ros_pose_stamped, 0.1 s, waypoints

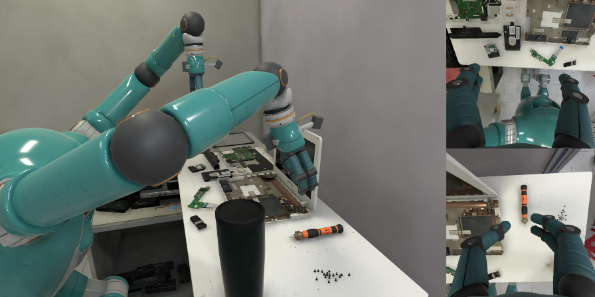R 660 -205 138, 30 0 -95, 1 -100 0, 33, tips 0 -26 145, 12 25 146, -12 24 146. L 493 178 272, 0 0 -100, 0 -100 0, 126, tips 0 75 145, 12 -74 147, -12 -74 147. Camera 392 -761 411, 17 94 -30, 98 -20 -6
right_pose: {position: {x: 0.6600, y: -0.2047, z: 0.1377}, orientation: {x: -0.988, y: -0.005, z: -0.154, w: 0.001}}
right_gripper: {position: 0.0330}
right_thumb: {thumb_x: 0.0000, thumb_y: -0.0256, thumb_z: 0.1453}
right_index: {index_x: 0.0115, index_y: 0.0246, index_z: 0.1465}
right_middle: {middle_x: -0.0115, middle_y: 0.0244, middle_z: 0.1464}
left_pose: {position: {x: 0.4932, y: 0.1776, z: 0.2720}, orientation: {x: 1.000, y: 0.001, z: 0.000, w: 0.000}}
left_gripper: {position: 0.1261}
left_thumb: {thumb_x: 0.0000, thumb_y: 0.0751, thumb_z: 0.1454}
left_index: {index_x: 0.0115, index_y: -0.0741, index_z: 0.1465}
left_middle: {middle_x: -0.0115, middle_y: -0.0741, middle_z: 0.1465}

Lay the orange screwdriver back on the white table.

finished: true
